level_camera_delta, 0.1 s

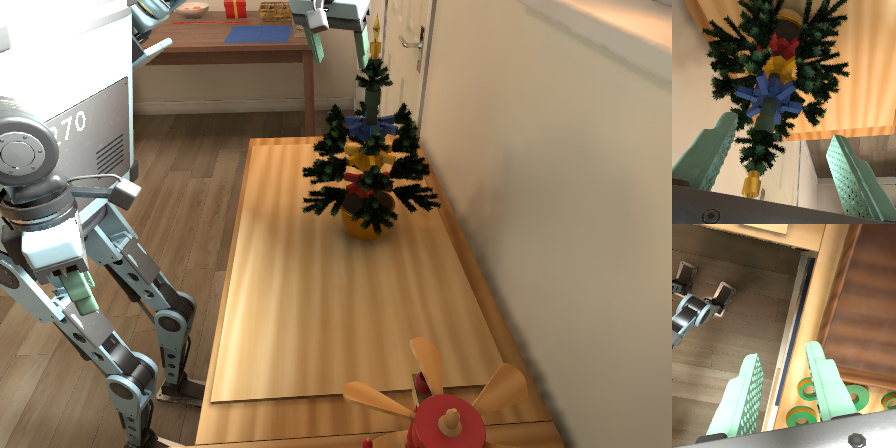R -310 404 387, 0 100 1, 49 0 -87, 34. L 8 231 765, 17 90 40, -92 0 38, 70. Base. Camera 700, 0 61 79, 100 0 0

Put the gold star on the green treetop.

R500500500500500500500 L485497496515517494500 B500500500
